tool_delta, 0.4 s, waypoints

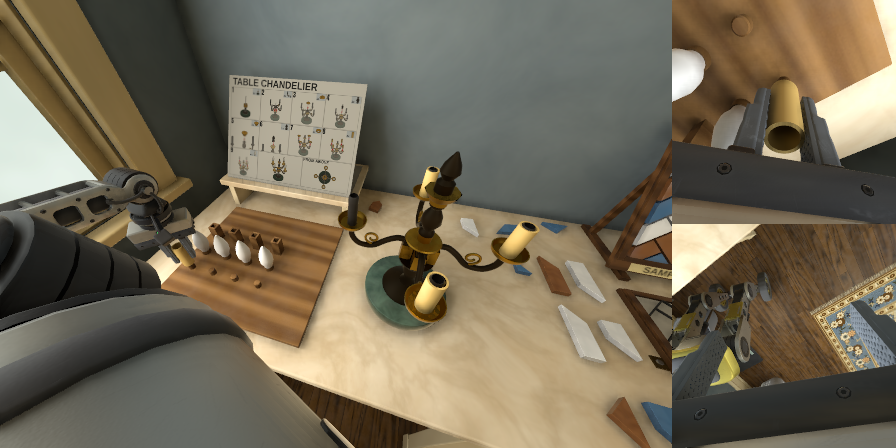R 439 70 -145, 0 100 0, 80 0 -60, 110. L -384 447 355, 0 100 0, -88 0 -48, 25. Base. Head 36 44. Camera 511, 0 69 72, 100 0 0

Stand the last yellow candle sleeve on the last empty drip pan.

R500500500 L557410389500500500495
